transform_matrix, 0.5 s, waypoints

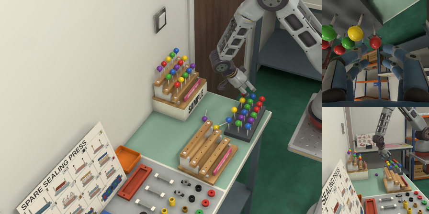R 624 -43 106, -34 -46 -82, 80 -60 1, 31, tips 19 -23 147, 18 23 146, -18 23 146, -18 -23 146. Base. Camera 158 1352 1350, 41 -61 -68, -86 -51 -7
matrix: 0.495 0.798 -0.343 0.624 0.651 -0.602 -0.462 -0.043 -0.575 0.006 -0.818 0.106; gripper: 0.031; thumb: 0.019 -0.023 0.147; index: 0.018 0.023 0.146; middle: -0.018 0.023 0.146; ring: -0.018 -0.023 0.146
base: 0.000 0.000 0.000

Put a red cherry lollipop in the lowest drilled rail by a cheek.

matrix: 0.494 0.798 -0.345 0.624 0.651 -0.603 -0.462 -0.043 -0.576 0.003 -0.817 0.095; gripper: 0.030; thumb: 0.019 -0.021 0.147; index: 0.018 0.022 0.146; middle: -0.018 0.022 0.146; ring: -0.018 -0.022 0.146
